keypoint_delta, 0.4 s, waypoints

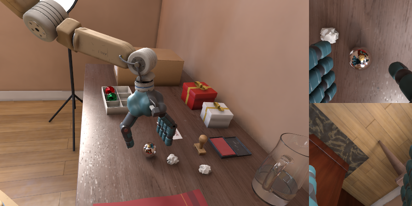R -266 320 -122, 0 100 0, 49 0 87, 156, tips 0 -96 181, 43 93 184, 14 93 184, -14 93 184, -43 93 184. L 37 447 535, 17 98 -11, -93 13 -33, 99, tips 0 65 181, 43 -60 184, 14 -60 184, -14 -60 184, -43 -60 184. Camera 1287, 7 50 87, 99 -13 0

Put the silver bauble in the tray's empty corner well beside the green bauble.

R501500500499501500499501500 L508532496532496511468504488t500483500i500519500m500519500r500519500l500519500
